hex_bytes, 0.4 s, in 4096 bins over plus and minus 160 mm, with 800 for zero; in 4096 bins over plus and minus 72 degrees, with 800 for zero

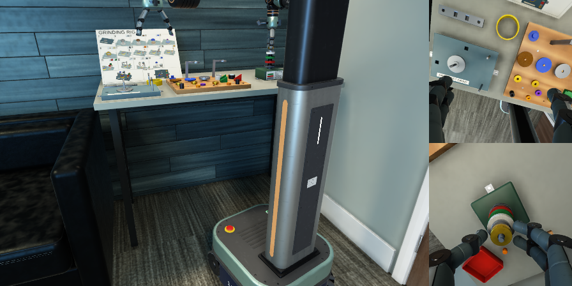R 305 102 1564, 0 100 0, 13 0 99, 35, tips 0 -27 146, 12 25 147, -12 25 147. L -263 19 1299, 0 100 0, 85 0 53, 126, tips 0 75 145, 12 -74 147, -12 -74 147. Base. Camera 1124, 0 39 92, 100 1 0

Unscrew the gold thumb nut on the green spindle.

809800802806801D44B87800800800800800800800800800800800800800800800000800800800800800800800800800800800800
